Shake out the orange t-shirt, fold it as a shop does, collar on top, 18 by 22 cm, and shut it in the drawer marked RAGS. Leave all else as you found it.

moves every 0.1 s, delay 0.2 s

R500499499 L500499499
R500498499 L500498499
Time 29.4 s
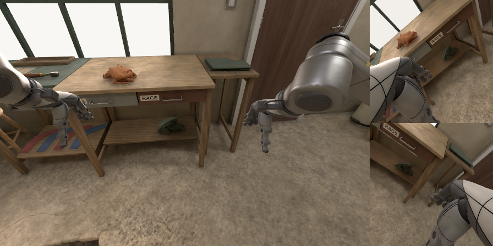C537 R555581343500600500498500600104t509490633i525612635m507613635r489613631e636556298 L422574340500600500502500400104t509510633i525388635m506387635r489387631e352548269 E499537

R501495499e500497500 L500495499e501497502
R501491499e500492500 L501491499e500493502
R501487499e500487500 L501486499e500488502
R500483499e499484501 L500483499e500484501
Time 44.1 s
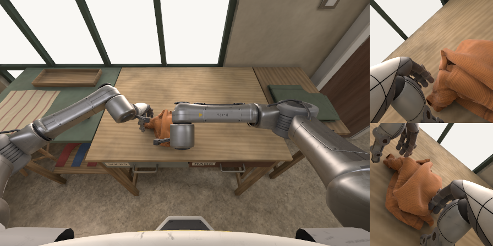C553 R495655342500600500499500600052t513517634i525585635m507585635r489585631e582593323 L454655368500600500482500402076t511495634i525403636m506404635r489403631e378597292 E500553

L501502498
R501500499 L501501499
R501501499 L501501499
L501501499
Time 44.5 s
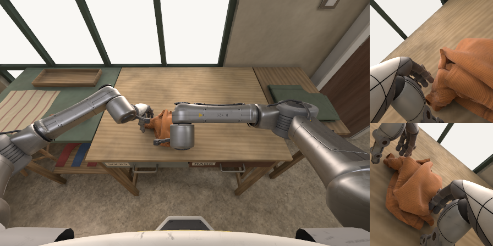C553 R495656342500600500499500600052t513517634i525585635m507585635r489585631e582593323 L454657368500600500482500402076t511495634i525403636m506404635r489403631e378598292 E500553

L501501499
R501500499 L500501499
R501501499 L500502499
L501502499
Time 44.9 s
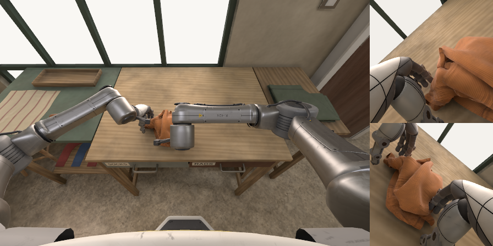C553 R495656342500600500499500600052t513517634i525585635m507585635r489585631e582593323 L454658368500600500482500402076t511495634i525403636m506404635r489403631e378598292 E500553

L501502499
R501500499 L501501499
L501501499
R500500499 L501501499
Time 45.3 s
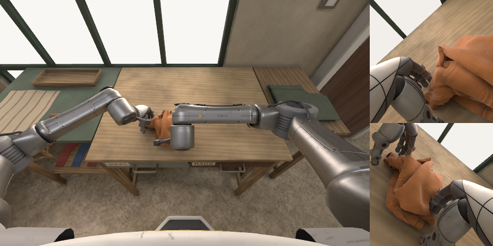C553 R495657342500600500499500600052t513517634i525585635m507585635r489585631e582593323 L454659368500600500482500402076t511495634i525403636m506404635r489403631e379599292 E500553

R500500499 L500502499
R501500499 L501502500
Ri500499500 L501502500m500499500
R501500500 L501502499
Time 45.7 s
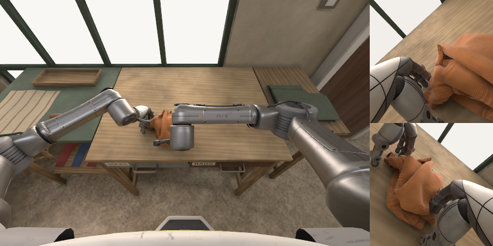C553 R495657342500600500499500600052t513517634i525585635m507585635r489585631e582594323 L454660368500600500482500402075t511495634i525403636m506404635r489403631e379599291 E500553

hold
Ri500500501
R501500499 Lt500499500m500498501
hold
